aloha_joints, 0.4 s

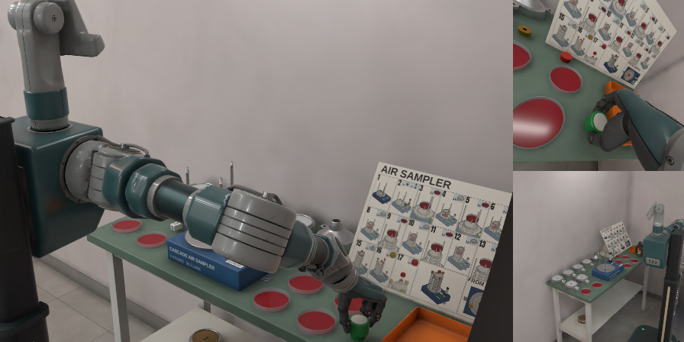R joints 72 105 -105 113 -140 33 -115, 364 -512 47, 1 -1 -100, 90 -43 1, 36, tips 15 21 124, 24 71 125, 6 73 125, -10 43 56, -22 42 51. Torso joints 657. Base. Camera -611 -909 772, 78 52 -35, 55 -83 -1
[1.260, 1.838, -1.838, 1.967, -2.440, 0.575, -2.011, 0.38, 0.015, 0.021, 0.124, 0.024, 0.071, 0.125, 0.006, 0.073, 0.125, -0.010, 0.043, 0.056, -0.022, 0.042, 0.051, 0.657, 0.000, 0.000, 0.000]

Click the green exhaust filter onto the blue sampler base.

[1.237, 1.832, -1.701, 2.157, -2.350, 0.671, -2.168, 0.22, 0.017, 0.040, 0.120, 0.022, 0.062, 0.123, 0.006, 0.063, 0.122, -0.010, 0.043, 0.056, -0.021, 0.041, 0.051, 0.657, 0.000, 0.000, 0.000]
